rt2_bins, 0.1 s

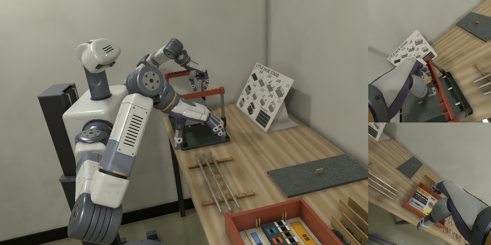R 411 -324 1184, 5 3 -100, 95 29 6, 96, tips 15 -12 123, 21 106 124, 4 106 125, -13 107 122, -28 104 102. L 408 327 1108, -1 -1 -100, -96 -26 1, 20, tips 15 -22 125, 15 -71 126, 6 -43 73, -10 -40 65, -22 -39 57. Base. Camera 453 -1037 1572, -9 90 -42, 99 5 -11

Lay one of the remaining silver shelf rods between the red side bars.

0 128 128 128 128 128 128 0 128 128 128 128 128 128 128 128 128 128 128 128 128 128 128 128 128 131 128 128 128 202 128 128 128 128 128 128 128 128 128 128 128 128 128 128 128 128 128 128
